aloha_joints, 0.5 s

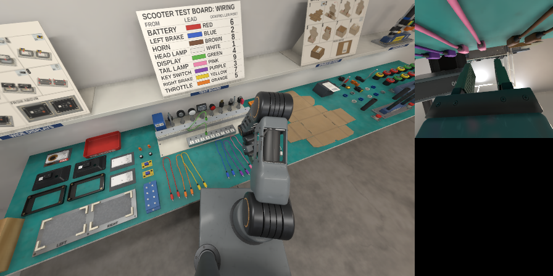R joints 6 54 104 -26 74 -12, 350 -112 854, -74 -34 -57, 42 -91 0, 40. Torso joints 543. Base. Head 0 55. Camera 12 166 1559, 57 0 -82, 0 -100 0
[0.108, 0.945, 1.817, -0.455, 1.297, -0.204, 0.42, 0.543, 0.000, 0.000, 0.000, 0.000, 0.961]

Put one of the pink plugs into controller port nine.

[0.103, 1.000, 1.782, -0.474, 1.270, -0.198, 0.26, 0.543, 0.000, 0.000, 0.000, -0.002, 0.959]
